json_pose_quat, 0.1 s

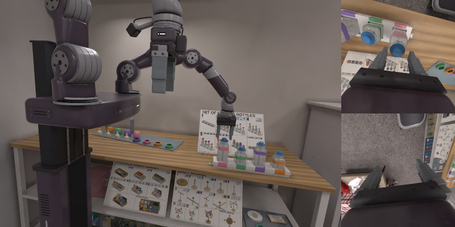R 332 -247 440, 0 0 -100, 0 100 0, 94. L 557 335 169, 1 13 -99, -100 1 0, 56. Base. Camera 424 -680 455, -16 97 -17, 98 18 5
{"right": {"position": [0.332, -0.247, 0.440], "rotation": [0.001, 0.000, -1.000, 0.000], "gripper": 0.094}, "left": {"position": [0.557, 0.335, 0.169], "rotation": [0.049, -0.703, 0.708, 0.045], "gripper": 0.056}, "base": [0.000, 0.000, 0.000]}

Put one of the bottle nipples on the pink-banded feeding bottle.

{"left": {"position": [0.536, 0.343, 0.195], "rotation": [0.045, -0.703, 0.709, 0.044]}}
